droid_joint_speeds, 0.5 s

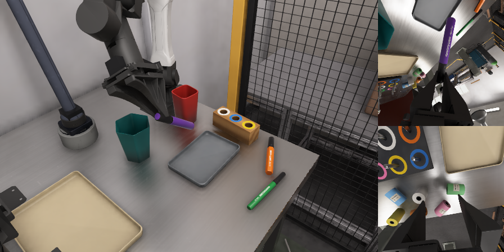R joints 0 26 74 82 88 0, 396 -294 119, -2 3 -100, 0 100 3, 75. L joints 62 -9 108 43 118 -17, 296 53 188, 67 -25 -70, 72 43 54, 16. Camera 647 -261 526, -52 59 -62, 76 64 -3

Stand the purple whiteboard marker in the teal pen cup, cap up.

[0.00, 0.00, 0.00, 0.00, 0.00, 0.00, 0.00, 0.59, -0.93, 0.41, -0.20, 0.19, 0.69, 0.92]
